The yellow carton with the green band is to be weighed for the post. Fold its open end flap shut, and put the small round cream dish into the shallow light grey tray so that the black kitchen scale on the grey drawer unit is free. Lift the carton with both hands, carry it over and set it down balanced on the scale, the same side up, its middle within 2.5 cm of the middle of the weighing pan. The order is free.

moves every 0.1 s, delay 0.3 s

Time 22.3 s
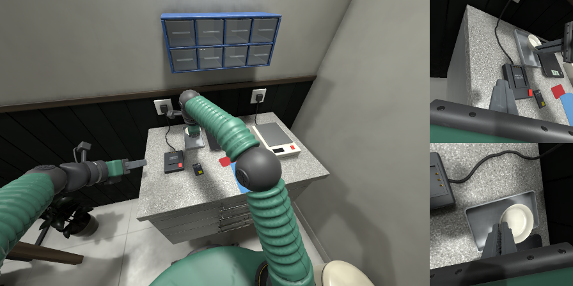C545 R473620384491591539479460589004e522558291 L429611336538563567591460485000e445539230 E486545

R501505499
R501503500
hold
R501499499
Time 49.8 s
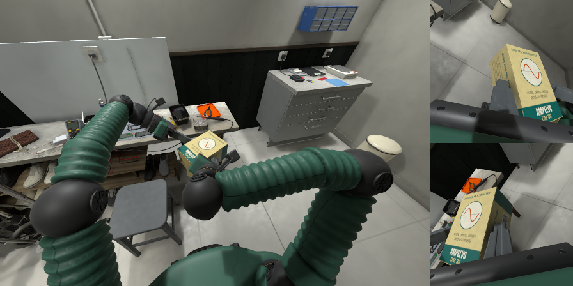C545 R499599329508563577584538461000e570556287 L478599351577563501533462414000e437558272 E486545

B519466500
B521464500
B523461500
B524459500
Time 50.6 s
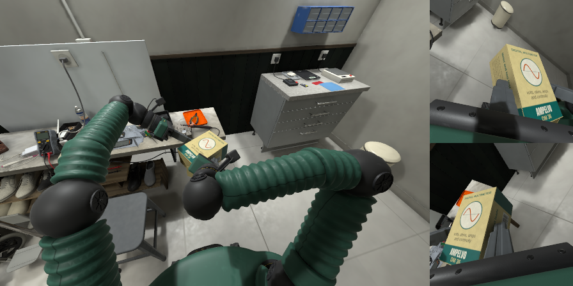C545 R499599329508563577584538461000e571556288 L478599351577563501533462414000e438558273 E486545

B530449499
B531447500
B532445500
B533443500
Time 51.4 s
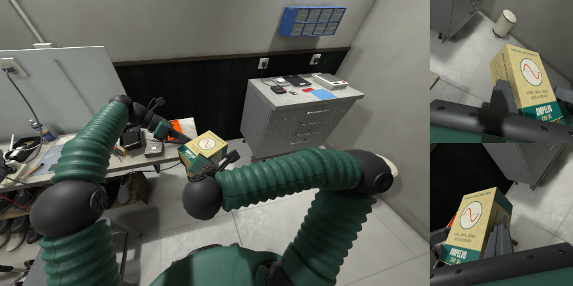C545 R499599329507563577584538461000e568556286 L478599351577563501533462414000e435558270 E486545

B537437500
B537437499
B537437499
B537436500
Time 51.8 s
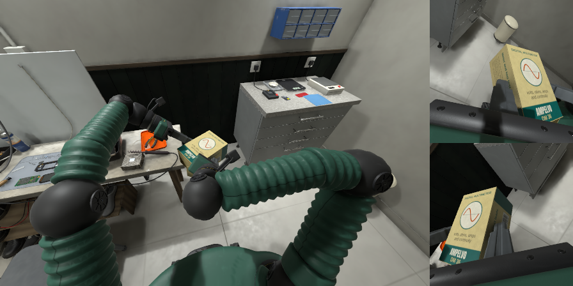C545 R499599329507563577584538461000e568556285 L478599351577563501533462414000e435558270 E486545

B537435500
B538435500
B538435500
B538435500
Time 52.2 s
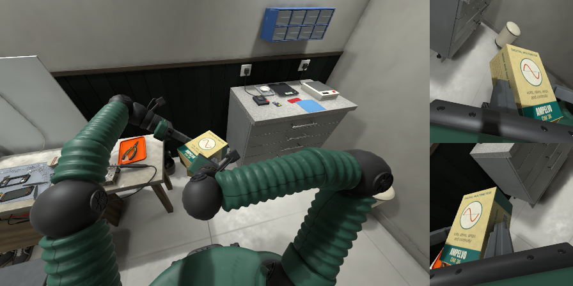C545 R499599329508563577584538461000e571556288 L478599351577563501533462414000e438558273 E486545

B538435500
B538435500
B537435499
B537436499
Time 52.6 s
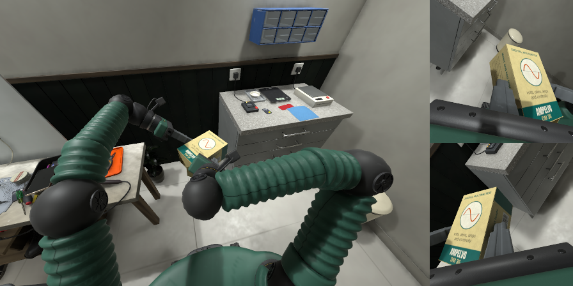C545 R499599329507563577584538461000e571556288 L478599351577563501533462414000e438558273 E486545

B536437500
B536438500
B536439500
B535440500
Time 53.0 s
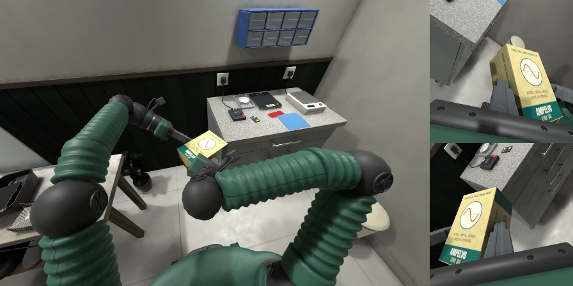C545 R499599328507563577584538461000e568556285 L478599351577563501533462414000e435558270 E486545

B534441500
R498498501501499501500 B533443500
R498498501 B533444500
B532445500
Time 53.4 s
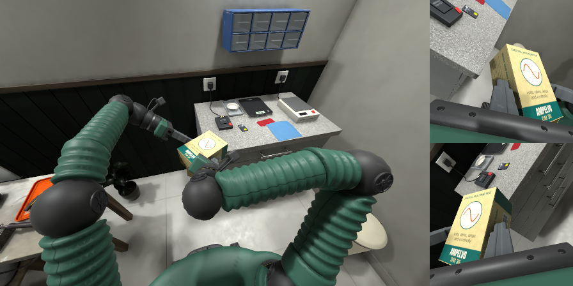C545 R499599328507563577584538461000e571556288 L478599351577563501533462414000e438558272 E486545

B531447499
B529449499
B528451500
B528453500
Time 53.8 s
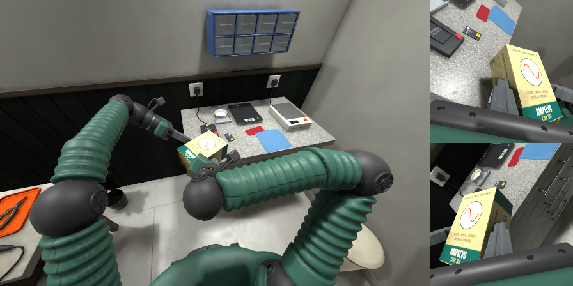C545 R499599328507563577584539461000e571557288 L478599351577564501533462414000e438558272 E486545

B527455500
B525457500
B523460500
B522462500
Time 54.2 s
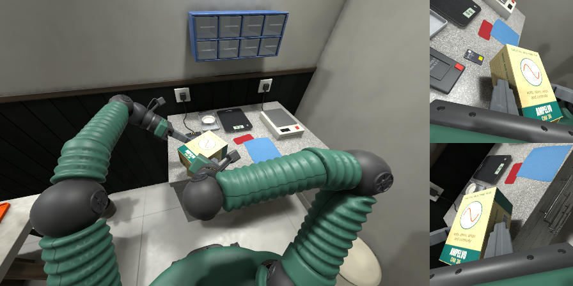C545 R499599328507563577584539461000e571557288 L478599351577564501533462414000e438558272 E486545

B521464500
B519467500
B518470500
B516472500
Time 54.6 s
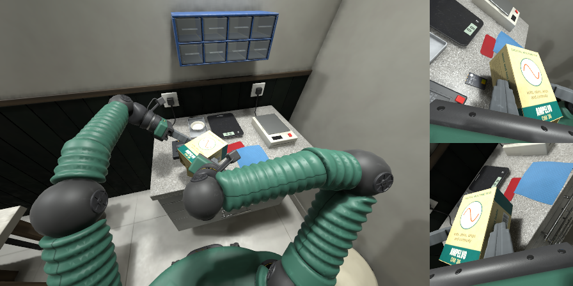C545 R499599328507563577584539461000e569557286 L478599351577564501533462414000e436558271 E486545

B515474500
B513477500
B511481500
B509484500
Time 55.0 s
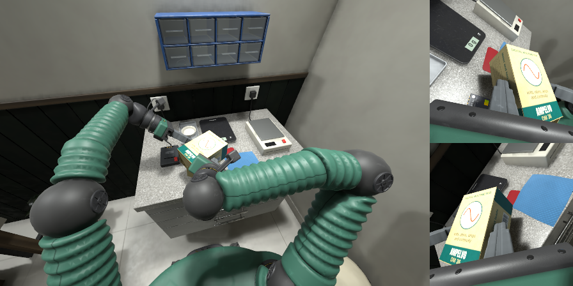C545 R499599329507563577584539461000e570557287 L478599351577564501533462414000e436558271 E486545

B508486500
B507489500
B505492500
B503495499
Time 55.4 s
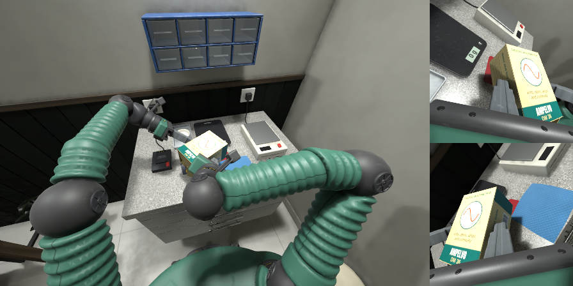C545 R499599328507563577584539461000e570556288 L478599351577564501533462414000e437558272 E486545

hold
hold
hold
hold
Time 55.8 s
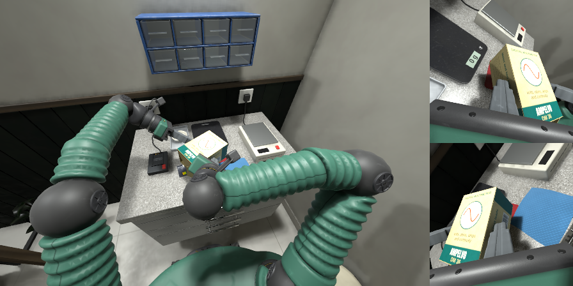C545 R499599328507563577583539461000e570556288 L478599351577564501533462414000e437558272 E486545

hold
R499499507501497501500 L503499501499499499500
R500499516501494501500 L502499507499496499500
R502499529500490501500 L501499517500491499500
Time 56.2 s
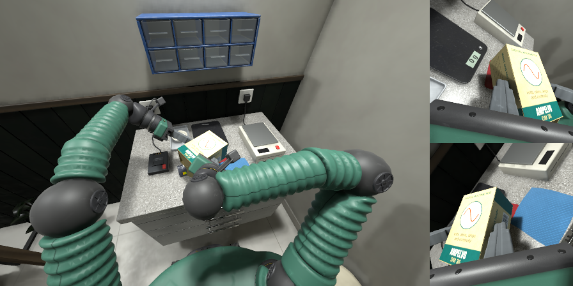C545 R499599329507563577584539461000e571557288 L478599351577563501533462414000e438558273 E486545

R503499540500485501500 L500500525500487499500
R504500548501482501500 L500500530500485499500
R504500552501481501500 L500501533500483499500
R503500552501481501500 L500500533500482499500
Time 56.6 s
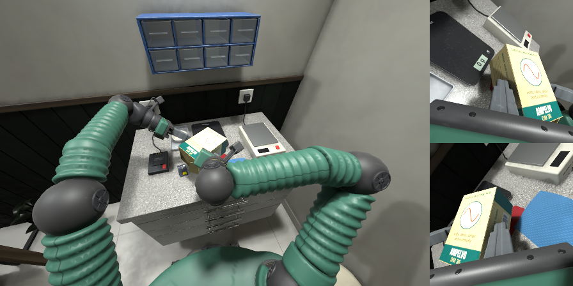C545 R500599339497564577588538472000e580565293 L477599359577563511544461419000e438559274 E486545

R502500552502481501500 L500500532500482499500
R501500552502481501500 L501499532501483499500
R500499551501482501500 L502500533501483499500
R499499551501482501500 L502500532501482499500
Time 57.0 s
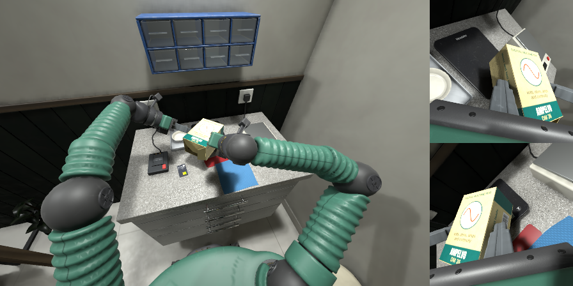C545 R503600361477564573592538496000e591581297 L475600373571563530563461433000e439560275 E486545

R498499551502481501500 L502500531501482499500
R497501550502482501500 L503500531501483500500
R497503547501483502500 L504502530500484500500
R496510536501487501500 L504509523500488499500
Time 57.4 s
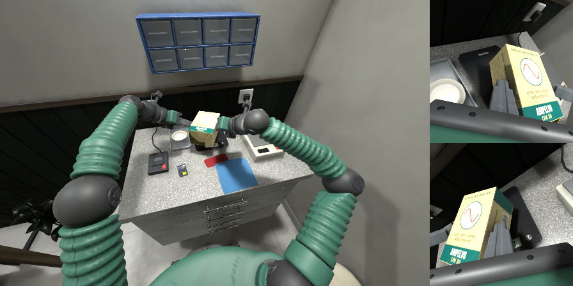C545 R504601382459564565590538520000e592592303 L473601387561563548578461452000e442561277 E486545

R495516523501491501500 L504517515501492499500
R495517511501495501500 L504517507501496499500
R496515503e500518504 L504514501
R496508499501499501500e500512503 L504508499
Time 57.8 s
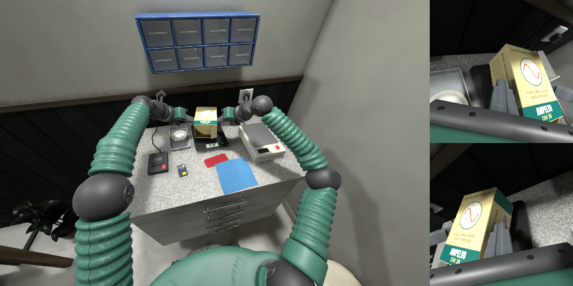C545 R504606398447564556585539536000e586600310 L473606397551564558586461467000e445563279 E486545

hold
hold
hold
hold
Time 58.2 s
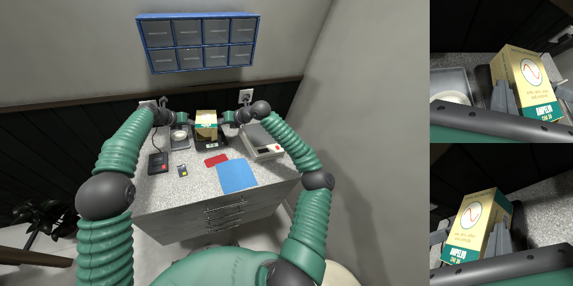C545 R504610399445563555584539538000e587604310 L473610398550563559587461468000e446563279 E486545

R496500498 L505500498
R496502498 L504502498
R496503499 L504502498
R495503499 L504503499
R495503498 L504503499
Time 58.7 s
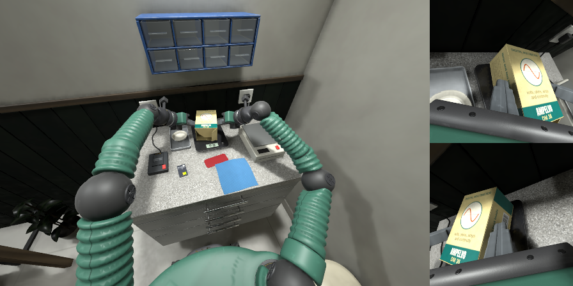C545 R504611399446563555584539538000e587605310 L473611398550563559587461468000e446563279 E486545

R496503497 L504503499
R496502497 L504503498
R496503498500499500500 L505504498
R499499499500500500500 L499499499500500500500
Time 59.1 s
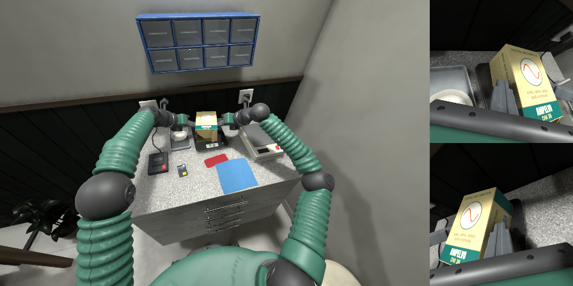C545 R504613400445563556584539538000e588606310 L473613398550563559587461468000e445564280 E486545

hold
hold
hold
hold
